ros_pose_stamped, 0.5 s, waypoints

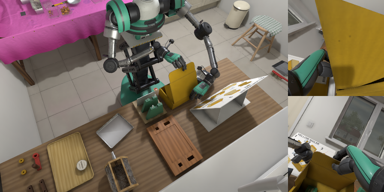R 457 33 1045, 73 27 -63, 65 2 76, 0, tips 15 38 124, 24 53 125, 6 52 124, -10 40 65, -22 39 58. L 585 62 856, 7 -30 -95, -22 92 -31, 0, tips 15 -44 123, 24 -50 125, 6 -49 124, -10 -44 55, -22 -42 50. Base. Camera 969 -570 1883, -46 29 -84, 49 87 3
right_pose: {position: {x: 0.4571, y: 0.0335, z: 1.0446}, orientation: {x: 0.590, y: 0.682, z: 0.380, w: 0.207}}
right_gripper: {position: 0.0000}
right_thumb: {thumb_x: 0.0153, thumb_y: 0.0382, thumb_z: 0.1237}
right_index: {index_x: 0.0242, index_y: 0.0527, index_z: 0.1253}
right_middle: {middle_x: 0.0061, middle_y: 0.0525, middle_z: 0.1244}
right_ring: {ring_x: -0.0096, ring_y: 0.0403, ring_z: 0.0652}
right_little: {little_x: -0.0216, little_y: 0.0394, little_z: 0.0585}
left_pose: {position: {x: 0.5849, y: 0.0622, z: 0.8555}, orientation: {x: -0.114, y: 0.981, z: -0.156, w: 0.016}}
left_gripper: {position: 0.0000}
left_thumb: {thumb_x: 0.0152, thumb_y: -0.0437, thumb_z: 0.1232}
left_index: {index_x: 0.0240, index_y: -0.0504, index_z: 0.1253}
left_middle: {middle_x: 0.0057, middle_y: -0.0492, middle_z: 0.1244}
left_ring: {ring_x: -0.0104, ring_y: -0.0437, ring_z: 0.0548}
left_little: {little_x: -0.0224, little_y: -0.0425, little_z: 0.0495}
base: {forward: 0.0000, left: 0.0000, turn_left: 0.000}

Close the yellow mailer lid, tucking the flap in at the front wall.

right_pose: {position: {x: 0.4504, y: 0.0340, z: 1.0386}, orientation: {x: 0.577, y: 0.674, z: 0.400, w: 0.230}}
right_gripper: {position: 0.0001}
right_thumb: {thumb_x: 0.0171, thumb_y: 0.0575, thumb_z: 0.1164}
right_index: {index_x: 0.0214, index_y: 0.0430, index_z: 0.1210}
right_middle: {middle_x: 0.0050, middle_y: 0.0446, middle_z: 0.1205}
right_ring: {ring_x: -0.0095, ring_y: 0.0403, ring_z: 0.0593}
right_little: {little_x: -0.0200, little_y: 0.0394, little_z: 0.0546}
left_pose: {position: {x: 0.5850, y: 0.0623, z: 0.8556}, orientation: {x: -0.114, y: 0.981, z: -0.156, w: 0.016}}
left_thumb: {thumb_x: 0.0151, thumb_y: -0.0431, thumb_z: 0.1230}
left_index: {index_x: 0.0240, index_y: -0.0491, index_z: 0.1252}
left_middle: {middle_x: 0.0051, middle_y: -0.0488, middle_z: 0.1247}
left_ring: {ring_x: -0.0106, ring_y: -0.0417, ring_z: 0.0588}
left_little: {little_x: -0.0213, little_y: -0.0404, little_z: 0.0536}
base: {forward: 0.0000, left: -0.0001, turn_left: 0.000}
